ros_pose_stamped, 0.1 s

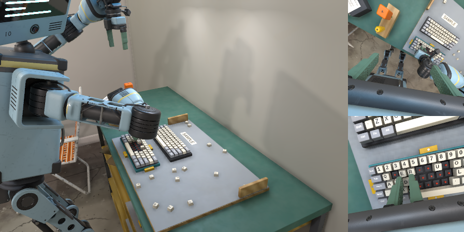R 367 -211 924, 22 -6 -97, -29 -96 -1, 14. L 426 -70 1316, 0 0 -100, 0 -100 0, 110. Base. Camera -163 -1144 1516, 58 70 -43, 75 -66 -5
right_pose: {position: {x: 0.3670, y: -0.2106, z: 0.9240}, orientation: {x: 0.982, y: -0.145, z: 0.116, w: 0.014}}
right_gripper: {position: 0.0135}
left_pose: {position: {x: 0.4262, y: -0.0700, z: 1.3161}, orientation: {x: 1.000, y: 0.001, z: 0.000, w: 0.001}}
left_gripper: {position: 0.1100}
base: {forward: 0.0000, left: 0.0000, turn_left: 0.000}

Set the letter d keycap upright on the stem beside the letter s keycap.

right_pose: {position: {x: 0.3670, y: -0.2106, z: 0.9180}, orientation: {x: 0.982, y: -0.145, z: 0.117, w: 0.014}}
right_gripper: {position: 0.0088}
left_pose: {position: {x: 0.4263, y: -0.0700, z: 1.3159}, orientation: {x: 1.000, y: 0.001, z: 0.000, w: 0.001}}
